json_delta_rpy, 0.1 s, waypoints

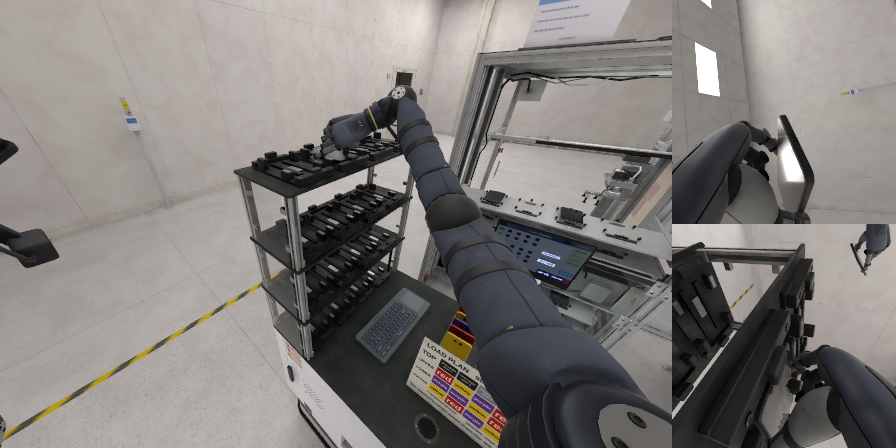R 709 -337 658, 77 17 -61, -22 98 0, 76, tips 15 -16 120, 15 105 123, 6 43 74, -10 40 66, -22 39 60. L 558 240 776, 64 75 -18, -74 52 -43, 47, tips 15 -5 124, 16 -89 125, 6 -45 63, -10 -43 56, -22 -42 51. Base. Head -29 32. Camera 130 -43 822, 75 -41 -52, -48 -88 0

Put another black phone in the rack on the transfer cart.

{"right": {"position": {"x": -4.9, "y": -2.4, "z": 7.8}, "rotation": {"roll": 0.1, "pitch": -0.1, "yaw": -0.1}, "thumb": {"thumb_x": 0.7, "thumb_y": -0.7, "thumb_z": -0.1}, "index": {"index_x": 0.1, "index_y": 0.5, "index_z": -0.2}, "middle": {"middle_x": 0.0, "middle_y": 0.0, "middle_z": 0.1}, "ring": {"ring_x": -0.1, "ring_y": 0.3, "ring_z": -0.6}, "little": {"little_x": 0.3, "little_y": -0.1, "little_z": 0.0}}, "left": {"position": {"x": -1.0, "y": 0.1, "z": 0.7}, "rotation": {"roll": -0.4, "pitch": 0.1, "yaw": -0.8}, "grip": 0.33, "thumb": {"thumb_x": 0.5, "thumb_y": -27.7, "thumb_z": -2.2}, "index": {"index_x": 1.5, "index_y": 25.4, "index_z": -2.7}, "middle": {"middle_x": 0.0, "middle_y": -0.1, "middle_z": 0.0}, "ring": {"ring_x": 0.6, "ring_y": 1.2, "ring_z": 0.4}, "little": {"little_x": 0.7, "little_y": 0.9, "little_z": 0.6}}, "head": {"pan": 1.0, "tilt": -0.4}}
